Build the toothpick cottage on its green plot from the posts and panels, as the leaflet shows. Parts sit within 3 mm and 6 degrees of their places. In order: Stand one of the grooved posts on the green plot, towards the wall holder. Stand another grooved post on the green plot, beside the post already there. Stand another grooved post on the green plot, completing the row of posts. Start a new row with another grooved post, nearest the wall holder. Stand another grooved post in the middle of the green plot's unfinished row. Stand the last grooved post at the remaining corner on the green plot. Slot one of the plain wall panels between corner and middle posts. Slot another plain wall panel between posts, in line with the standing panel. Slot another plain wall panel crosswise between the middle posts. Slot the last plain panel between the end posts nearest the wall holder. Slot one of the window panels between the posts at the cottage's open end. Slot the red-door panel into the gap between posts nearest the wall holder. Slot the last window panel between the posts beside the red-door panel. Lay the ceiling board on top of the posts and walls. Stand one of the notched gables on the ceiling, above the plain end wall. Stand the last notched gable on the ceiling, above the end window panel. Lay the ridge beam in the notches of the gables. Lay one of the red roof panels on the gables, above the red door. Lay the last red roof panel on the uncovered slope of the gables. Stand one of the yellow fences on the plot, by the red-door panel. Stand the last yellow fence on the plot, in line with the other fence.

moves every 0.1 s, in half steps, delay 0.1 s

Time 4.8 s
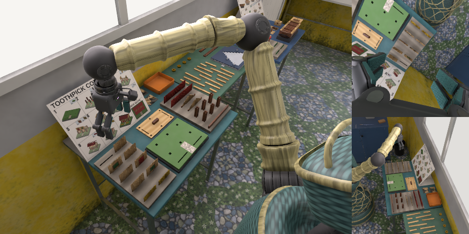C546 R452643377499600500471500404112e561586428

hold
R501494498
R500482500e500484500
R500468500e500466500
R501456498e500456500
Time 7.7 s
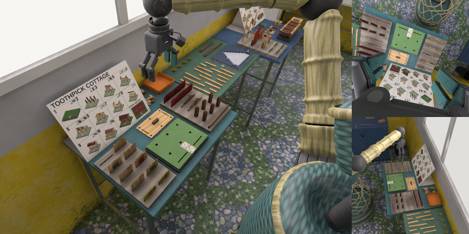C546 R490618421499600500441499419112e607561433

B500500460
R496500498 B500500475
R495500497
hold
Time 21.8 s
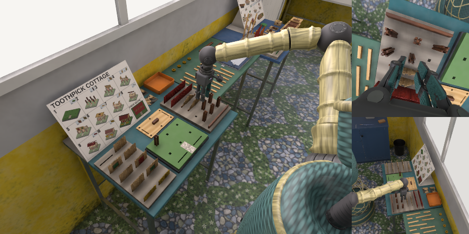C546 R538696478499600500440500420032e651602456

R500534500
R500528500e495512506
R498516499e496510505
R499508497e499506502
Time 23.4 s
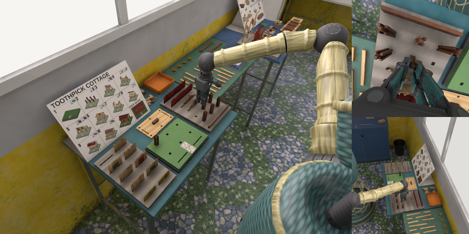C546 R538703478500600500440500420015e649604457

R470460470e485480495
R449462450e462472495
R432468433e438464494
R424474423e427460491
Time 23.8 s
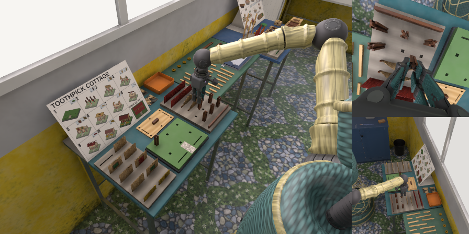C546 R529695469500600501440500420015e644599456

R422480419e425464490
R422484419e421468488
R421488421e418470486
R420494418e414474485
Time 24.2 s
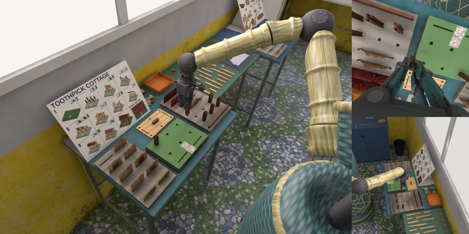C546 R512691452500600501440501420015e626591453

R422500419e412478484
R425508425e415486483
R433514436e423492484
R454524453
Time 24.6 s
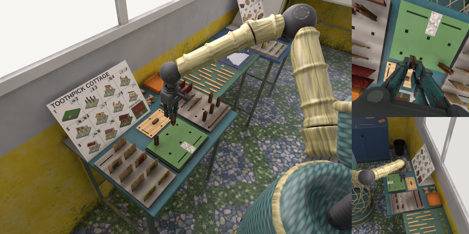C546 R495691435501600501440501420015e606586449

R473526473
R490520488
R497512496499498502500
R498506499
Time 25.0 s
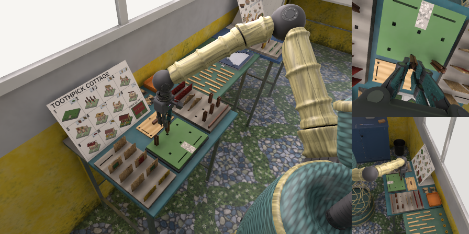C546 R490696430500600500441500420015e596586448

R500504500500500500500
R502502501
hold
hold
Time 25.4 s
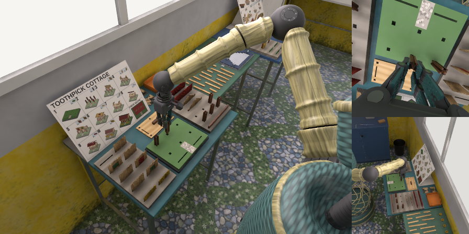C546 R490697430500600500441500419015e596586448

hold
R500504500
R500508500
R500512500
R500512500
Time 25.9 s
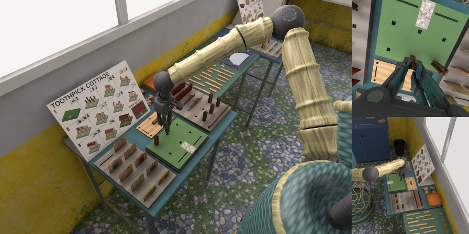C546 R490698430500600500441500419015e596586448

R500510500
R501508498
R501510498500502500500e499510506
R500510500e499512506
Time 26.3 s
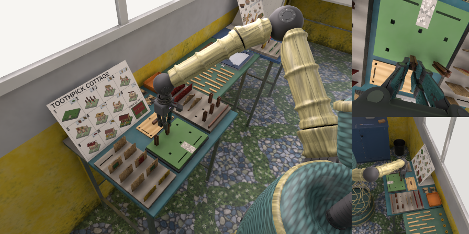C546 R490700430500600500441500419015e595587448

R500510500e498508504
R500508500e497504501
R500506500e497502501
Re498500499
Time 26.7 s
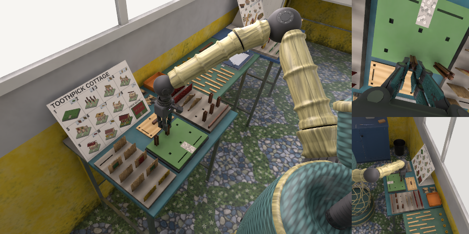C546 R490703430500600500440500420015e595589449

hold
hold
R501502498500500500513
hold
hold
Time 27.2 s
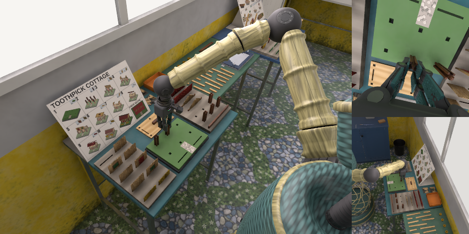C546 R490703430500600500440500420015e595589449

hold
R498498499
hold
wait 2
R500476500
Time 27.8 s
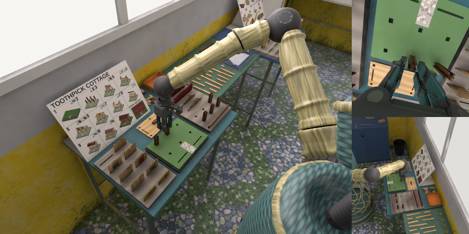C546 R490703430500600500440500420028e594589449

R503450504500500500504
R516438517e541482498
R532440534e559490507
R554452558e579498512
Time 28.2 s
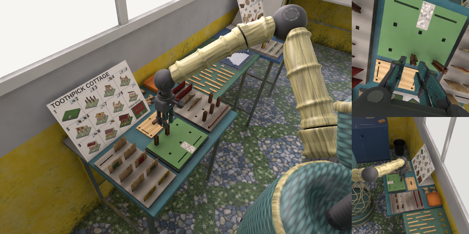C546 R492694431500600500440500420032e600586448

R569464574e593506514
R577474580e595516515
R578482583e591520514
R580490586e590524513
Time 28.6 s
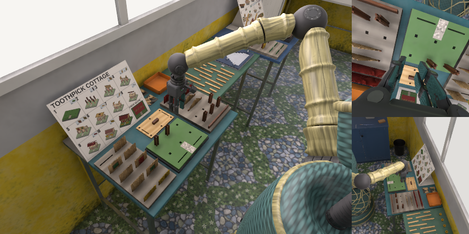C546 R506685447499600500440499420032e619587451

R580496586e588528512
R580500586e582532509
R580504586503498499500e580534506
R578510585e576536504
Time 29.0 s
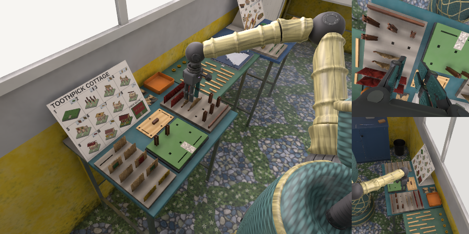C546 R524684466499600499440499420032e639594454

R578512583e570538503
R575520579e561540503
R566526570e550536502
R547530550
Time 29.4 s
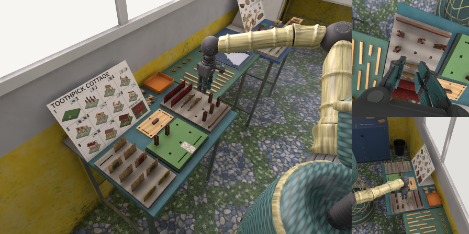C546 R541687484499600500441499419032e655603455

R526530528
R510522512
R503512504
R500506500
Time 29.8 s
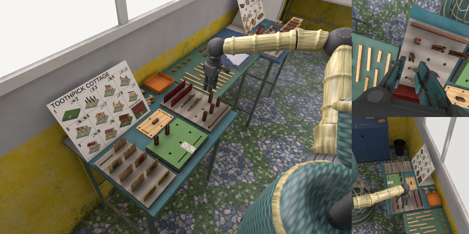C546 R548693492499600500441500419032e660607455

R499504497
hold
hold
R498498499
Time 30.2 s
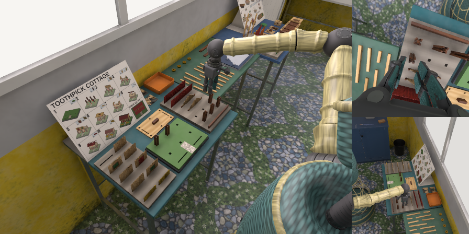C546 R548694492500600501441500419032e659607456

hold
R498500499
R499508497
R499518497
R500528500
R500536500e498518508
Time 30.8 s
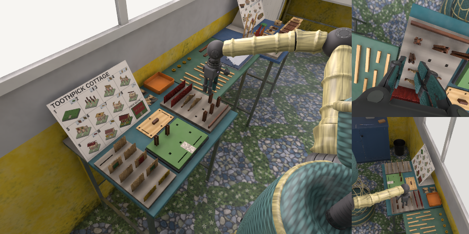C546 R548696492500600501441500419032e659608456

R501534498e498518508
R501526498
R499516497
R499508497
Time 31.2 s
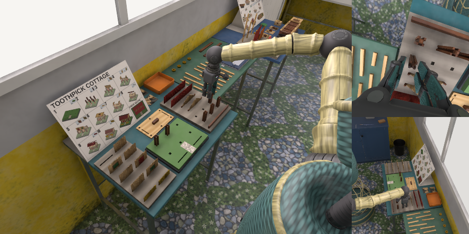C546 R548704492500600501441500419032e658610457

R500504500
hold
hold
R499498497500500500468
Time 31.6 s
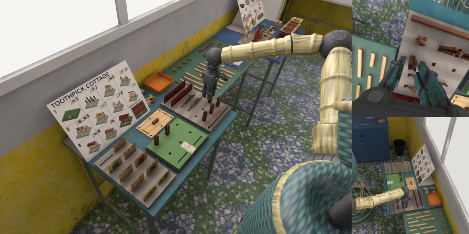C546 R548705492500600501441500419032e658611457

hold
hold
hold
hold
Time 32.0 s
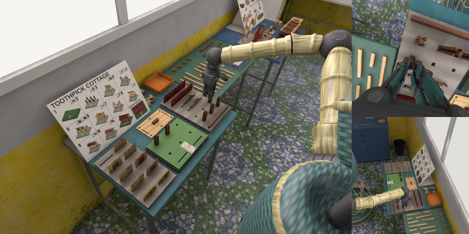C546 R548705492500600501441500419015e658611457

hold
R498486499
R497472496
R488462488
R474462472
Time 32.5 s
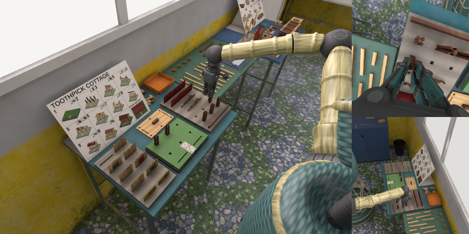C546 R548701491499600501441500419015e658610457

R452464452e468472498
R434466434e452466499
R427472426e439462497
R424478423e433462496
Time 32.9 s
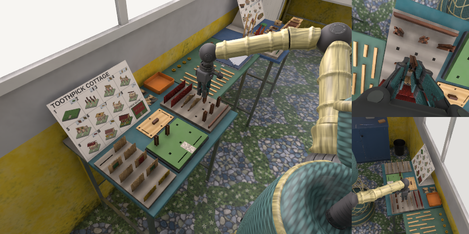C546 R536694480500600501441501419015e651603456

R422486422e428466496
R422490422e425468494
R421494421e421470493
R422498422e419474492
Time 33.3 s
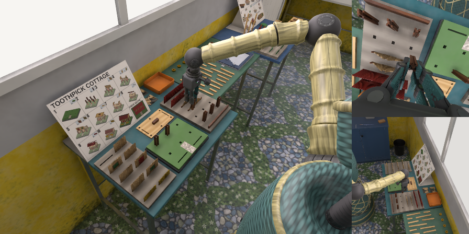C546 R519691463500600501441501419015e635595455

R429508427e422480491
R437516438e428488492
R457524457e448498497
R474526476e468504502
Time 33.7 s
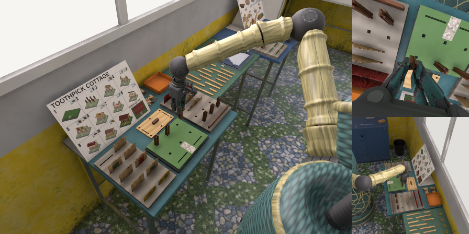C546 R504693448500600501441501419015e617590453

R489522490
R497514496
R500506500
R502502501
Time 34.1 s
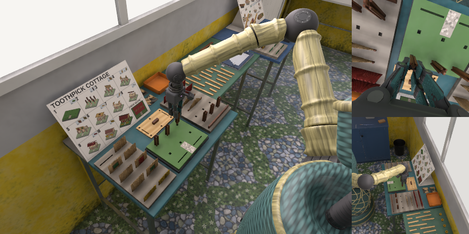C546 R502697446500600500441500419015e612590453

hold
hold
hold
R500504500499500502500
R500510500
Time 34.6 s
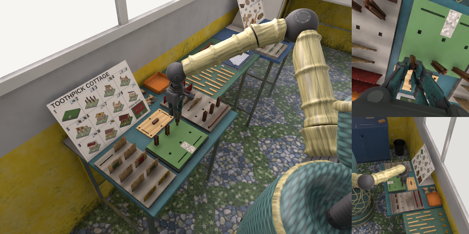C546 R502697446500600500441500419015e612591453

R501512498
R499510497
R499510497
R500510500
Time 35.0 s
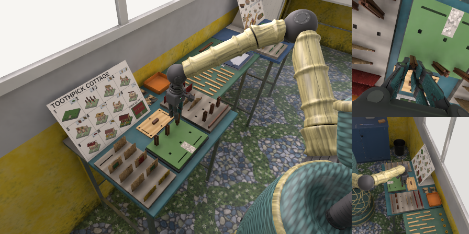C546 R502700446499600500441499419015e612592454

R500510500
R500508500
R501508498
R501508498
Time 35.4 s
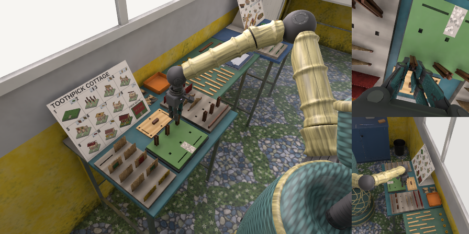C546 R502702446499600500441499419015e611592454

hold
R498502499
hold
hold
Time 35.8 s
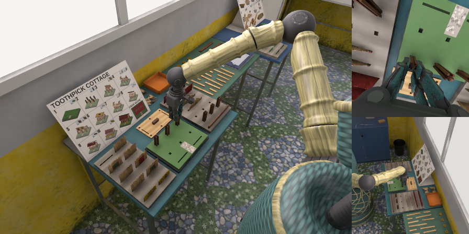C546 R502703446499600500441499419015e611592454

R500502500501500503513
hold
R500502500500500500500
hold
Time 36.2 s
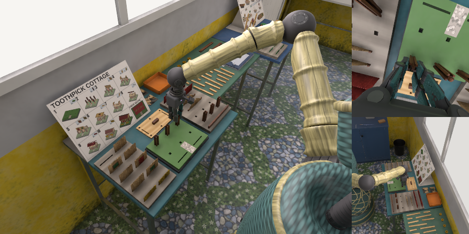C546 R502703446498600500441499419027e611592454

hold
hold
R498478499e509498500
R501458498500500500504e518490495
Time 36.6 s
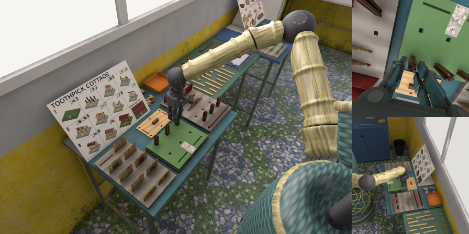C546 R502703446499600500441499419028e611592454

R513444502e530484493
R526444506e544484493
R552452517e569490496
R580466524e591500500
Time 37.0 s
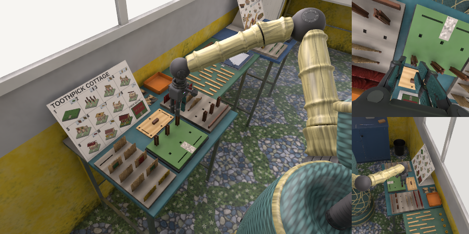C546 R507691447498600500441499419032e617590453

R593480528e602512501
R594494526501500498500e599522502
R588508525e590528502
R578516523e578530500
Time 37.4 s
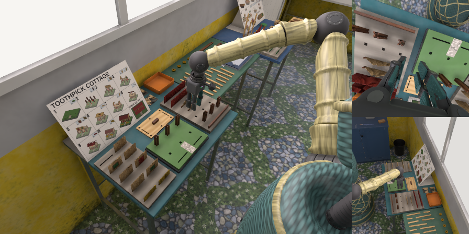C546 R527688453498600500441499419032e639592453

R555522516e550528502
R531526509
R512520503
R504512502
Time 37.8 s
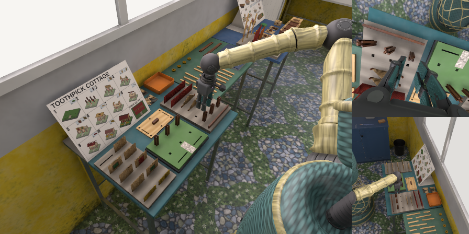C546 R537693456499600500441499419032e652598453

R500506500
R499504497
R499502497
hold
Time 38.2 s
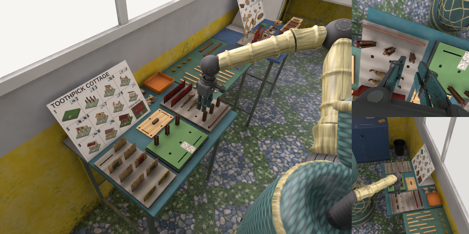C546 R537694456499600501441500419032e652598454

hold
R498508499
R499518497
R499530497
R500536500
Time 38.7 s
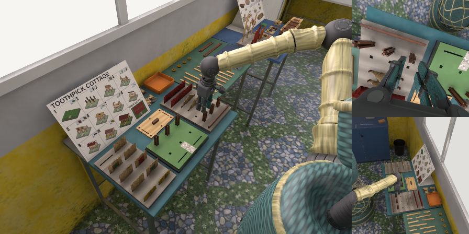C546 R537696456499600501441500419032e651599454

R500534500e489514508
R501526498e495512506
R501518498e496508505
R500508500e496504503
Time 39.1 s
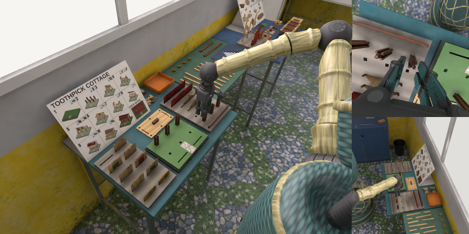C546 R537704456499600500441500419032e649601456

R498502499e497502501
Re500502500
R501500498500500500468
hold
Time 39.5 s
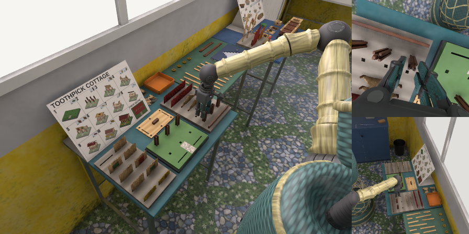C546 R537705456499600500441500419032e649601456

hold
hold
hold
hold
R500486500
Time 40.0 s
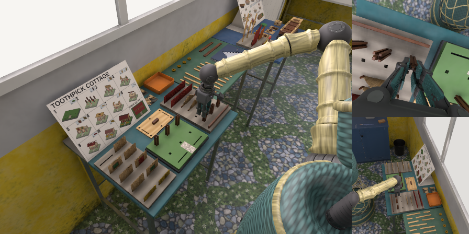C546 R537705456499600500441500419015e649602456

R497470496
R486462482
R473462464e472476493
R452464443e450466493
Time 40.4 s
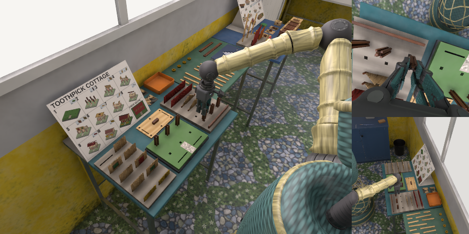C546 R536700455499600500441500419015e649599455

R438468423e429456490
R431474413e418456486
R430480410e414460485
R430484410e410462483
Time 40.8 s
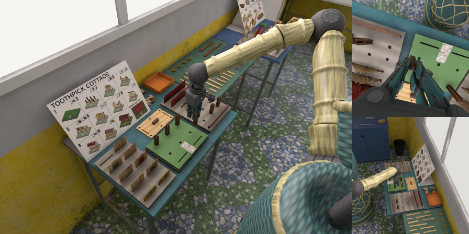C546 R524693439500600501441501419015e635590452

R430490410e408466479
R429494409e404470477
R429498409e403476475
R433508414e404482473
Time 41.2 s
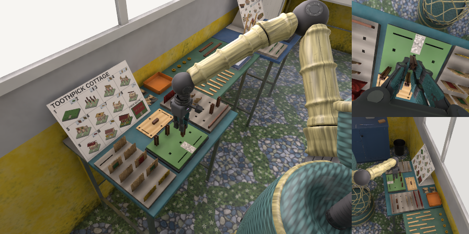C546 R507690417500600501441501419015e613581447

R441518424e412490475
R457522448e435498484
R475526470e456506494
R490522488499502502500e479508501
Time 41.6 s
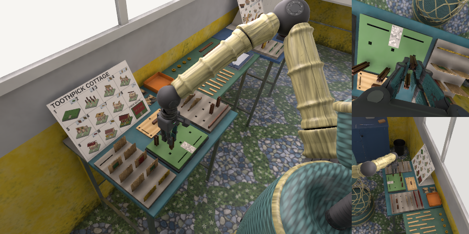C546 R495694403500600501441500419015e594578442

R497514496
R499506497
R500502500
hold
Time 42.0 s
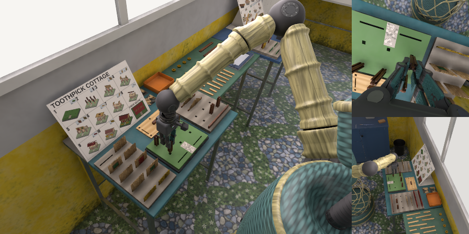C546 R495697401499600500441500420015e591579442

hold
R500500500
hold
R500502500
R500506500
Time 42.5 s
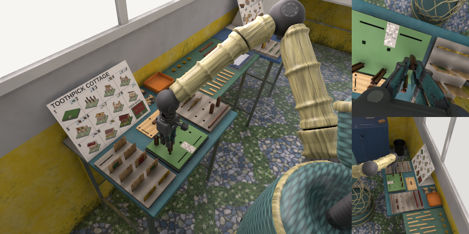C546 R495697402499600500441500420015e591580442

R501508498
R501510498
R500510500
R498510499
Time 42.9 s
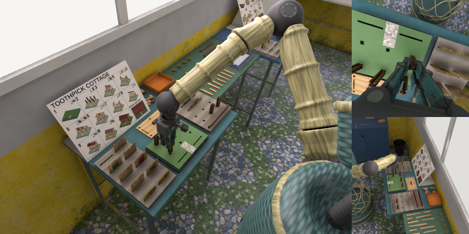C546 R495699402499600500440500420015e590580442

R498508499
R500508500
R501510498
R501510498
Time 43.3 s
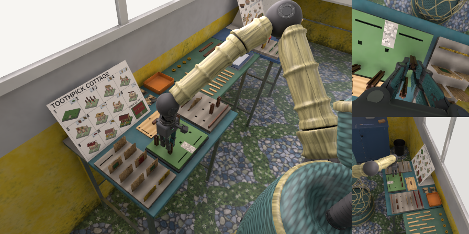C546 R495702402499600500440500420015e589581442

R500510500
hold
hold
R500502500500498500513
